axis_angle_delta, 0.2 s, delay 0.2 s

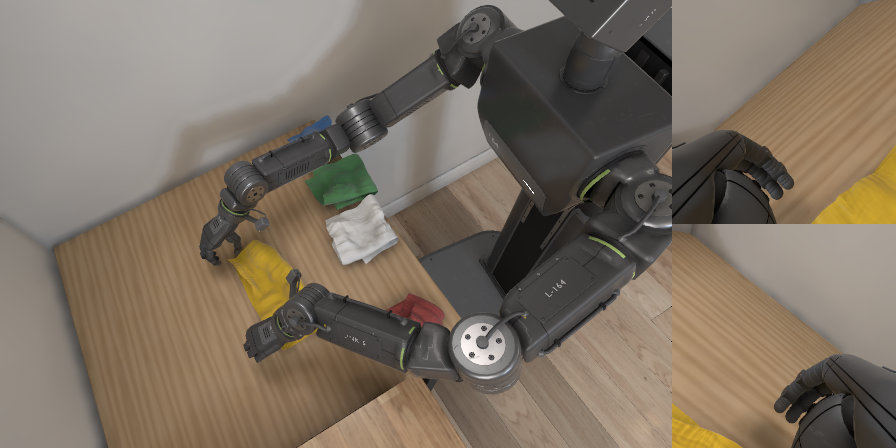R 702 -162 888, 6 12 -99, 99 12 7, 34, tips 12 16 104, 18 63 105, 3 63 105, -10 63 102, -24 65 92. L 672 52 887, 1 -14 -99, -100 5 -2, 33, tips 12 -17 104, 17 -62 105, 4 -62 105, -10 -63 102, -23 -64 92. Base. Camera 567 368 1802, -11 -48 -87, -92 38 -9

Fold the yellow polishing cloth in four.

right position: -2.9 0.9 1.4; rotation: -0.93 0.38 -0.05 2.6; gripper: 4.9; thumb: 0.0 -0.7 0.0; index: 0.0 0.5 0.0; middle: 0.0 0.6 0.0; ring: 0.0 0.6 0.0; little: 0.0 0.6 0.0
left position: -2.8 -1.5 1.4; rotation: 0.68 -0.18 0.71 5.4; gripper: 4.8; thumb: 0.0 0.7 0.0; index: 0.0 -0.7 0.0; middle: 0.0 -0.7 0.0; ring: 0.0 -0.7 0.0; little: 0.0 -0.7 0.0
base: 0.0 0.0 0.0
